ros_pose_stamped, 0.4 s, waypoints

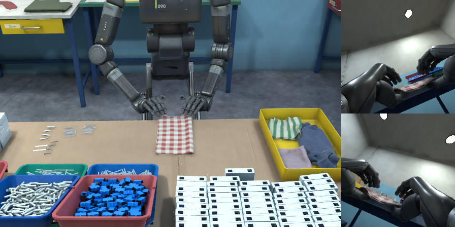R 464 -45 3, 85 46 -25, 28 0 96, 30, tips 15 25 124, 21 69 125, 4 71 125, -12 69 122, -28 71 110. L 467 42 5, 86 -46 -24, -27 -1 -96, 28, tips 15 -26 124, 21 -68 125, 4 -70 125, -12 -68 122, -27 -70 109. Base. Camera 1724 -42 808, -85 2 -53, 3 100 -1
right_pose: {position: {x: 0.4645, y: -0.0446, z: 0.0032}, orientation: {x: 0.447, y: 0.650, z: 0.548, w: 0.277}}
right_gripper: {position: 0.0302}
right_thumb: {thumb_x: 0.0153, thumb_y: 0.0248, thumb_z: 0.1241}
right_index: {index_x: 0.0209, index_y: 0.0693, index_z: 0.1250}
right_middle: {middle_x: 0.0043, middle_y: 0.0707, middle_z: 0.1248}
right_ring: {ring_x: -0.0124, ring_y: 0.0686, ring_z: 0.1215}
right_little: {little_x: -0.0276, little_y: 0.0708, little_z: 0.1096}
left_pose: {position: {x: 0.4667, y: 0.0416, z: 0.0050}, orientation: {x: -0.449, y: 0.646, z: -0.549, w: 0.281}}
left_gripper: {position: 0.0275}
left_thumb: {thumb_x: 0.0150, thumb_y: -0.0263, thumb_z: 0.1238}
left_index: {index_x: 0.0208, index_y: -0.0679, index_z: 0.1252}
left_middle: {middle_x: 0.0041, middle_y: -0.0697, middle_z: 0.1251}
left_ring: {ring_x: -0.0125, ring_y: -0.0678, ring_z: 0.1220}
left_little: {little_x: -0.0273, little_y: -0.0697, little_z: 0.1093}
base: {forward: 0.0000, left: 0.0000, turn_left: 0.000}

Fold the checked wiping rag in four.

right_pose: {position: {x: 0.4606, y: -0.0452, z: 0.0027}, orientation: {x: 0.476, y: 0.666, z: 0.521, w: 0.242}}
right_gripper: {position: 0.0216}
right_thumb: {thumb_x: 0.0153, thumb_y: 0.0289, thumb_z: 0.1243}
right_index: {index_x: 0.0210, index_y: 0.0641, index_z: 0.1254}
right_middle: {middle_x: 0.0043, middle_y: 0.0646, middle_z: 0.1253}
right_ring: {ring_x: -0.0124, ring_y: 0.0653, ring_z: 0.1216}
right_little: {little_x: -0.0277, little_y: 0.0670, little_z: 0.1096}
left_pose: {position: {x: 0.4618, y: 0.0414, z: 0.0038}, orientation: {x: -0.478, y: 0.663, z: -0.522, w: 0.244}}
left_gripper: {position: 0.0128}
left_thumb: {thumb_x: 0.0148, thumb_y: -0.0360, thumb_z: 0.1239}
left_index: {index_x: 0.0208, index_y: -0.0610, index_z: 0.1252}
left_middle: {middle_x: 0.0041, middle_y: -0.0613, middle_z: 0.1252}
left_ring: {ring_x: -0.0125, ring_y: -0.0597, ring_z: 0.1217}
left_little: {little_x: -0.0276, little_y: -0.0616, little_z: 0.1093}
